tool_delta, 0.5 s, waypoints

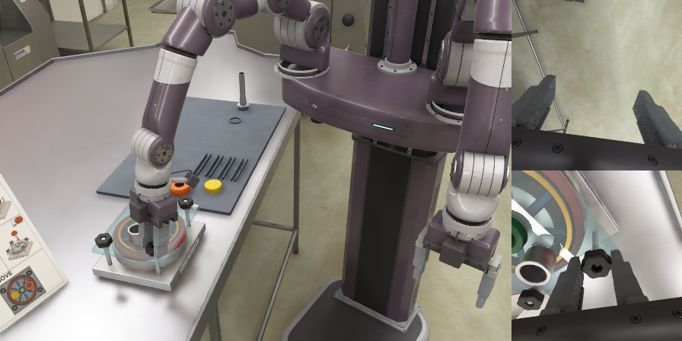R -236 714 782, -12 98 -13, 74 0 -67, 35. L 299 637 588, 0 100 0, 79 0 -61, 94. Base. Camera 1630, -2 56 83, 100 3 0

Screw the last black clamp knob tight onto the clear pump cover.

R500500502500503501511 L500500500500500500500 B500500500
